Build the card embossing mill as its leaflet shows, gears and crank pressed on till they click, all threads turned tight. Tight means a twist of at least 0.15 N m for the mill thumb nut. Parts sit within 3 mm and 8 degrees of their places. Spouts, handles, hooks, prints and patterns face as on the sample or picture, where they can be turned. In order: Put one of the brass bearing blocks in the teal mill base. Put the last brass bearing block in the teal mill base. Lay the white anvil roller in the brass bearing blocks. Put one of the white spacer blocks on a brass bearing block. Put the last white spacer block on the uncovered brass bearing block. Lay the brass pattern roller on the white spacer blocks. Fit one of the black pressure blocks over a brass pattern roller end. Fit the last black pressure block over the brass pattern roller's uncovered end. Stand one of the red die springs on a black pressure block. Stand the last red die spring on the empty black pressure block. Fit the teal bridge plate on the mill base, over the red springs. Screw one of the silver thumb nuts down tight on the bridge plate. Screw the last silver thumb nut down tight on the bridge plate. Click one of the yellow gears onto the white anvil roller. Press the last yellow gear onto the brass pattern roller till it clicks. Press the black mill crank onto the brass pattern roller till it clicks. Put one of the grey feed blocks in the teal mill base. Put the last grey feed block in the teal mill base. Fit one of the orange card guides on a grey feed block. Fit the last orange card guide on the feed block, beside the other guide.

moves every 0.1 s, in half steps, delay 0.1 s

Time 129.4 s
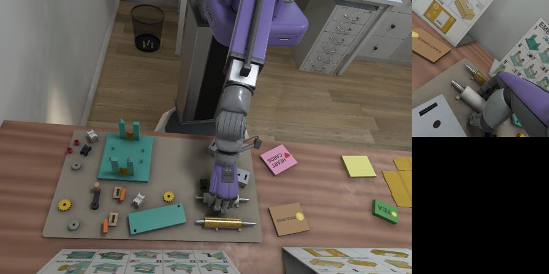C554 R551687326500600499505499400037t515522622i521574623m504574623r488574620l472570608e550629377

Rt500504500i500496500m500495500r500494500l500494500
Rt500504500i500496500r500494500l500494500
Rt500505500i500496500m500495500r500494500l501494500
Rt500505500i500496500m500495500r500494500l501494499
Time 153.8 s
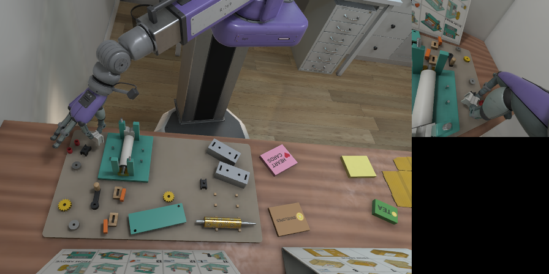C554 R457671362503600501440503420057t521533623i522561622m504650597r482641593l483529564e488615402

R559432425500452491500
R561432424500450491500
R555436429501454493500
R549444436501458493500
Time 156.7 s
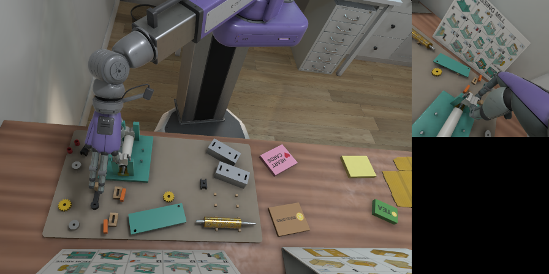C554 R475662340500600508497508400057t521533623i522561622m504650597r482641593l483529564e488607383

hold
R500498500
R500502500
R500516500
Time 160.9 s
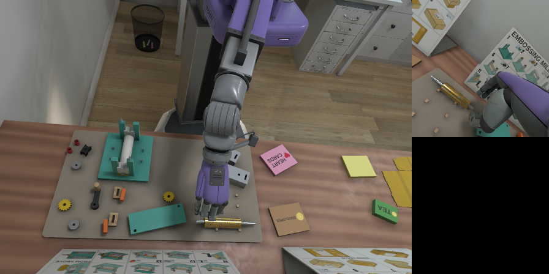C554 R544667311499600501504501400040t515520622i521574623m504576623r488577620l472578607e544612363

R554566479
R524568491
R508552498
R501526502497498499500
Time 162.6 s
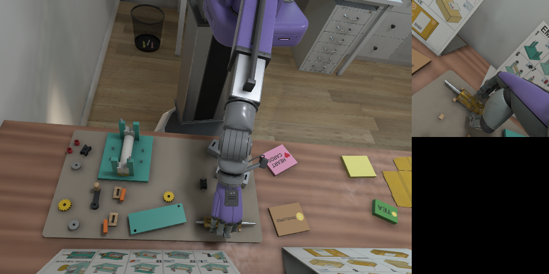C554 R551684309500600500505500400042t515519622i521576623m504576623r488577620l472578607e549628360

R498514501
hold
hold
hold
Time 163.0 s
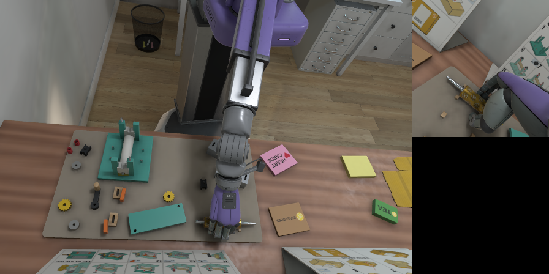C554 R551687309500600500505500400042t515519622i521576623m504576623r488577620l472578607e549629360

Rt500503500i500496500m500496500r500496500l500497500
Rt500505500i500495500m500495500r500494500l500495501
Ri500495500m500495500r500494500
Rt500504500i500495500m500495500r500494500l500494500
Rt500504500i500495500m500495500r500494500
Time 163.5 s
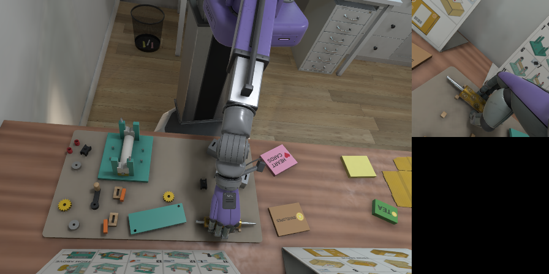C554 R551687309500600500505500400032t515523622i521570623m504571623r488570620l472573608e549629360

Ri500495500m500495500r500494500l500496500
Rt500504500i500496500m500494500r500494500l500495500
Rt500504500i500499500m500494500r500499500l500494500
Rt500504500m500499499
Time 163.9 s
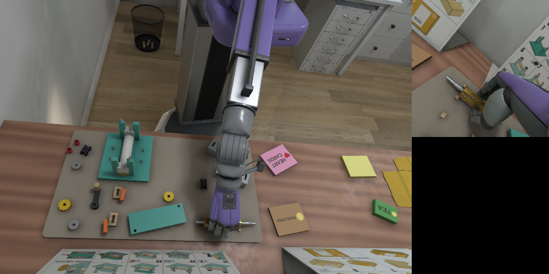C554 R551687308500600500505500400026t515526622i521567623m504567624r488566620l473567608e549629360

Rt501509497i500492498m500496498r500496499l500495500
Rt503526489i500481495m500491496r500493498
Rt505540478i499472491m500485494r501491497
Rt506542475i499471490m501484494r501491497
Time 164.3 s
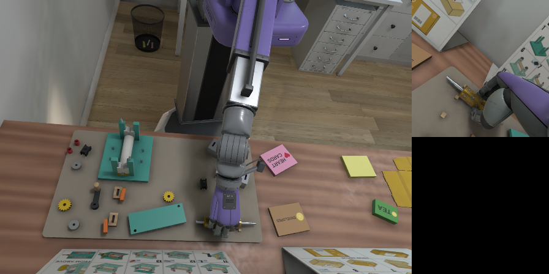C554 R551687308500600500506500400022t516529621i521566623m504566623r487565620l473561608e549629360

Rt506542476i499470490l500499500
Rm501484494
hold
Rt506542475i501470489
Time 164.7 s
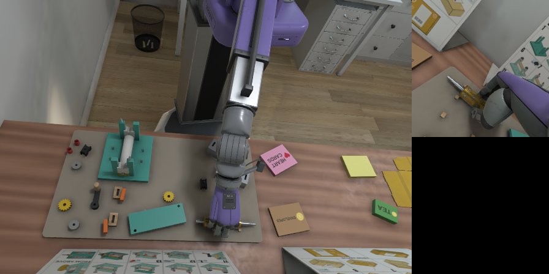C554 R551687308500600500506500400021t515529621i519566623m504565623r487565620l473561608e549629360

R495488504502500499500
R489470510502496499500
R472452520502484499500
R448438536503468501500
R429434547505458502500
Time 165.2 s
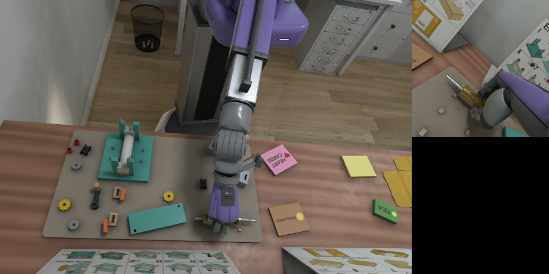C554 R547681311500600501514501401021t517529622i522565623m505564623r488563619l473560608e542623362

R419428554505452502500
R416430556507448501500
R414434557508446503500
R411442560506444504500
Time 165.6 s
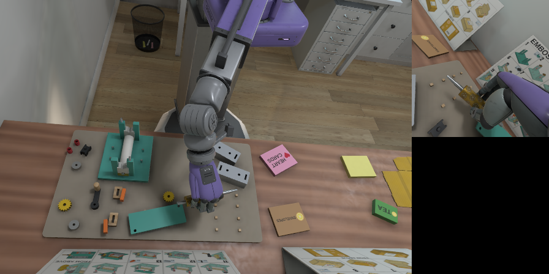C554 R531668322497600505547506412021t517529622i522565623m505564623r488563619l473560608e522611366

R409448561506442504500
R407454565507442505500t503543474i498471490m500486494r500494498
R409460564508442507500
R407468565506440508500
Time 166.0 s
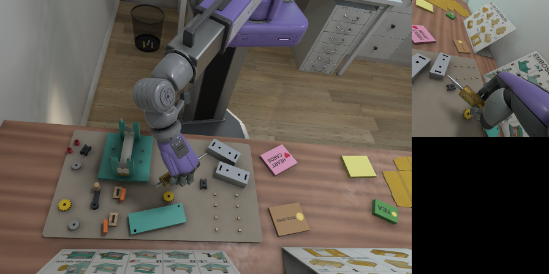C554 R512658335492599507577511437021t517529622i521566623m504564623r488563619l473560608e503603368

R405476565505440506500
R403484566505440506500
R404490568504438509500
R412504562504442509500
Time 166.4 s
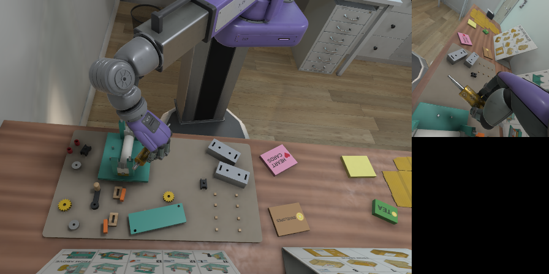C554 R492655348485599504596516475021t517529622i520565623m504564623r487563619l473560608e486599370

R428520552503452507500
R450534535503468505500
R477538517
R495530507501496502500t502543474r501495499
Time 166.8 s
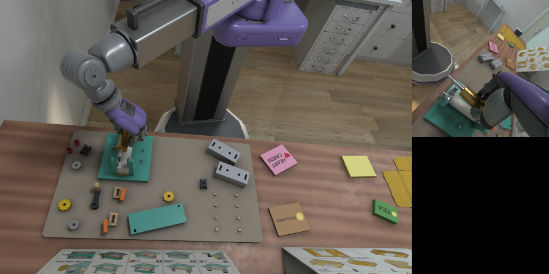C554 R479660357480598500598520504021t517529622i520565623m504564623r487563619l473560608e478605371

R501512502
hold
Rr501493498
hold
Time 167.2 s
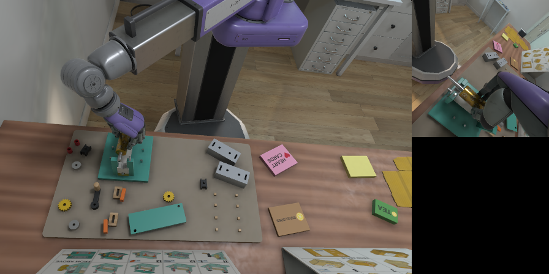C554 R479664357480598500598520505021t516529622i520565623m504565623r488564620l473560608e478607371

hold
hold
R503494501
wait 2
R503496501
hold
R503498501
R503516501501496502500
R504534498501494502500
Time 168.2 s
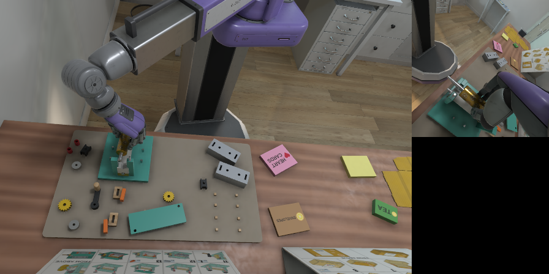C554 R479665357479598500598521506021t516529622i520565623m504565623r488564620l473560608e479608371

R504538498
R502530499500498500500
R501522502
R501516502
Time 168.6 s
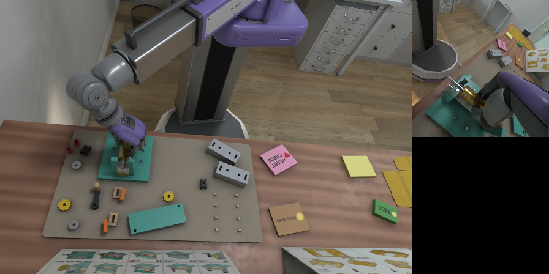C554 R479673357479598500597521508021t516529622i520565623m504565623r488564620l473560608e479614370

hold
hold
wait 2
R501500502t500530486i500480494m501490496r500495499
Rt500508498i500495499m500498499r500499500
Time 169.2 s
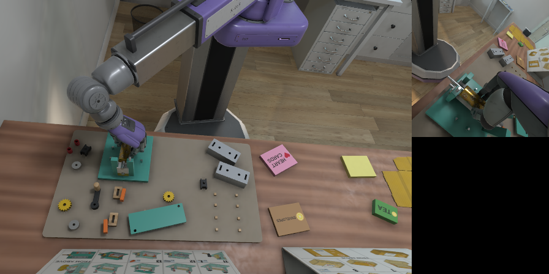C554 R479674357479598500597521508021t516529622i520565623m504565623r488564620l473560608e479615370

Rt500499500i500501500m500501500r500501500
Rl500501500
Rt500500499i500501500m500501500r500501500l500502500
Ri500501500m500501500r500501500
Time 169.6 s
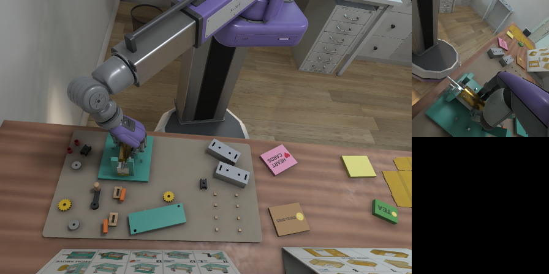C554 R479674357479598500597521508025t516526622i520567623m504566623r488565620l473561608e479615370

Rt500498500i500504500m500504500r500504500l500504500
Rt500494500i500506500m500507500r500507500l500510500
Rt500492500i500507500m500508500r500509499l500512500
Rt499495500i500504500
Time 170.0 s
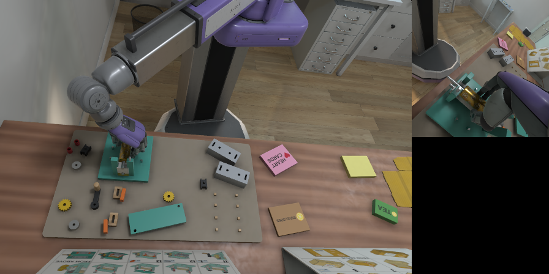C554 R479674357479598500597521508033t516523622i520572623m504571623r488570620l473568608e479615370

Rt500499500m500502499l500506500
Rt500501500r500501500
R502494499
R502482499t500501500
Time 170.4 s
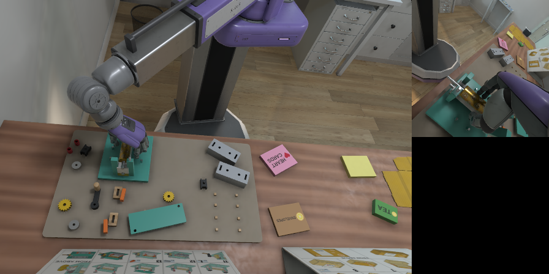C554 R479674357479598500597521508039t515520622i520575623m504575623r488575619l473576607e479615370

R501468502
R501456502
R501452502
R500460500
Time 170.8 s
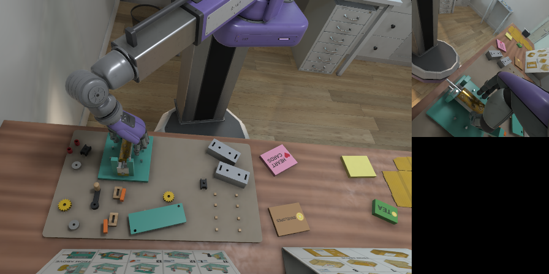C554 R479667357479598500597521508039t515521622i520575623m504575622r488575619l473576607e479609370

R500470500
hold
R501494502
hold
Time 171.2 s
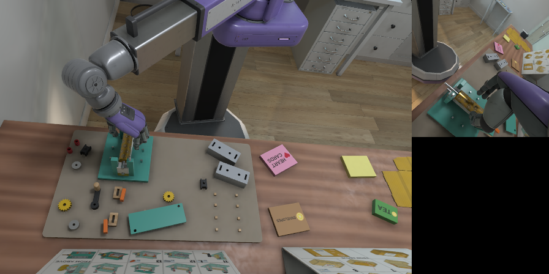C554 R479662357479598500597521508039t515521622i520575623m504575622r488575619l473576607e479605370

hold
Rt505502501i501497500m500510501r500510500l499492501
Rm500520502r500517500l500482500
Rm501520501r500520499
Ri500499500m501520499r499520498l504484498
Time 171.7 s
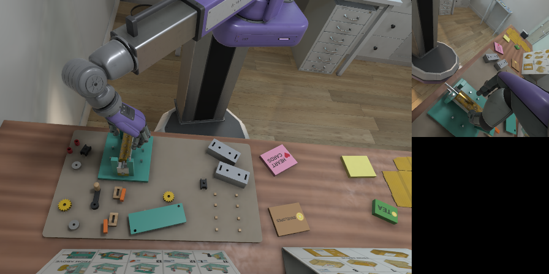C554 R479662357479598500597521508044t520522623i521572623m504591624r487590619l472561608e479605370

Rm501520497r498519496l506485496
Rm500520496r498519494l506486495
Rm500520494r498519492l504489496
Rm500519492r498518491l502493496
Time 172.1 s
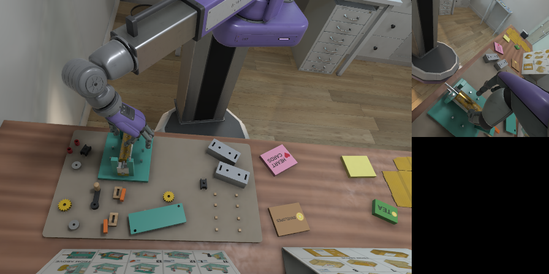C554 R479662357479598500597521508055t520523623i521572623m505615620r485613614l479545603e479605370

Rm500519491r498517489l501495497
Rm500518489r498516488
Rm500516488r499514488l502496497
Rm500513489l502497497
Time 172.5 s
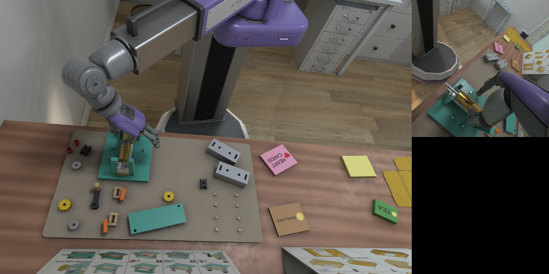C554 R479662357479598500597521508067t520523623i521572623m504637608r483634600l480540600e479605370

R504500498m500509493r499506494l502497497
R521504492501500497500m500505496r499504496l501498497
R541508485499500494500m500504497r499503497l501498497
R565516473499500489500m500504496r500502498l501497497
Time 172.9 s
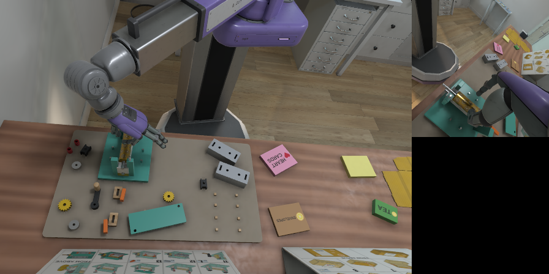C554 R482663356480598500598520508071t520523623i521572623m504646601r482640594l482537596e480606370

R584522467500500487500l501497496
R596526461501500484500t500501499l500497496
R602524458500500482500
R604526457500500482500l500498496
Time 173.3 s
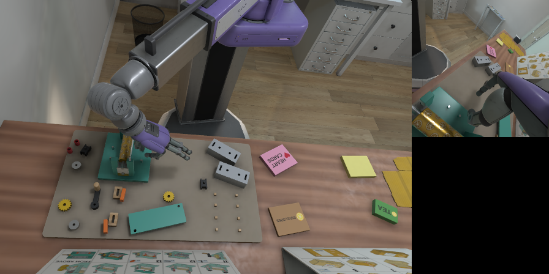C554 R502668347491600501599509508072t520523622i521572623m504650597r482641593l483533591e493613362

R604526459500500482500l501498496
R604526459499500483500t500501500l501498495
R602526458499502483500l501498495
R595526461499502483500l500498495
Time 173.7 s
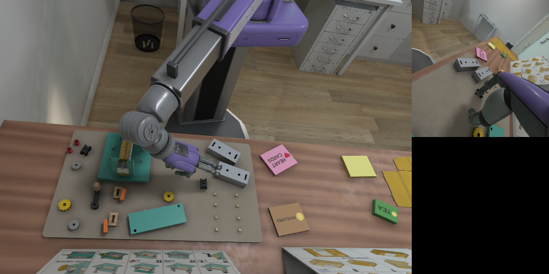C554 R524674339502600501600498508071t520524622i521572623m504650597r482641593l484530586e506620354

R584526467499500485500l500498495
R554528479499500489500l500499495
R526530490t500499500l500499495
R508522498l500499495
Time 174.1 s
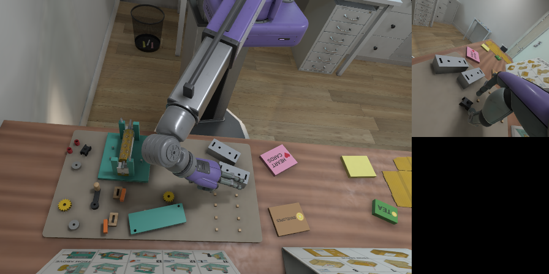C554 R536680334510600501599490508071t520525622i521572623m504650597r482641593l484529580e514627350

R502508499499500498500l500499495
Rl500500495
Rl500500495
Rl500500495
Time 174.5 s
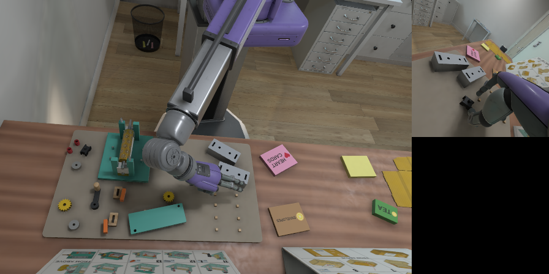C554 R537681333510599501599490508072t520524622i521572623m504650597r482641593l484528573e514628349

Rl500500495
Rl500500495
Rl500501495
Rl499501495
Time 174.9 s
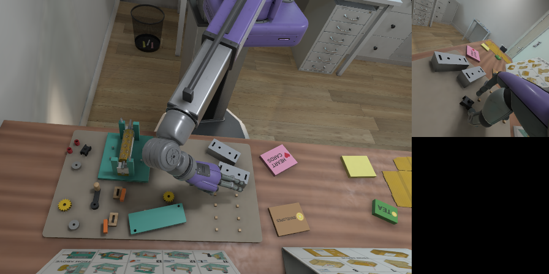C554 R537681333510599501599490508072t520524622i521572623m504650597r482641593l484528567e514628350

hold
hold
R498512501
R498522501
R500526500
